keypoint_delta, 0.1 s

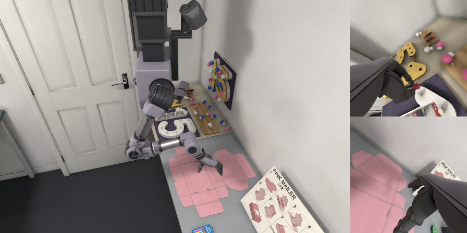R 174 1118 889, 0 99 -12, 100 0 7, 96, tips 15 -12 123, 26 105 124, 5 106 125, -16 106 122, -40 102 103. L 10 1180 1641, -7 99 -7, 35 -4 -94, 3, tips 14 -33 124, 21 -56 126, 5 -45 65, -12 -42 57, -28 -39 52. Base. Camera 2082, -1 63 78, 100 2 0

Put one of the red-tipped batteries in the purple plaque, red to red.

R500500500501500500501500500t500500500 L464505450509501511508500501t502493498i499507498m500500500r500500500l500501501
